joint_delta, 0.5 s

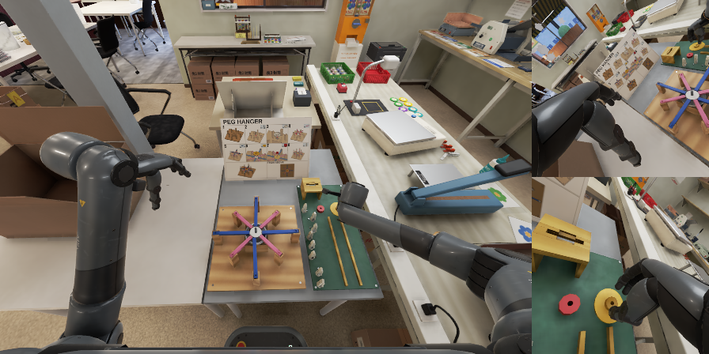R joints 30 50 -63 81 15 -53 90, 606 -320 48, -1 0 -100, 88 -48 -1, 34, tips 17 22 123, 26 72 125, 6 72 125, -13 40 67. L joints 5 20 3 140 30 -106 2, 459 253 342, -1 1 -100, -94 34 1, 96, tips 17 13 122, 29 -106 123, 6 -107 125, -18 -107 121. Torso joints 751. Base. Head 0 49. Camera 129 0 760, 66 0 -75, 0 -100 0

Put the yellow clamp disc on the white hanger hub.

R498486497477488513504501t500500500i500500500m500500500r500500499 B500500500
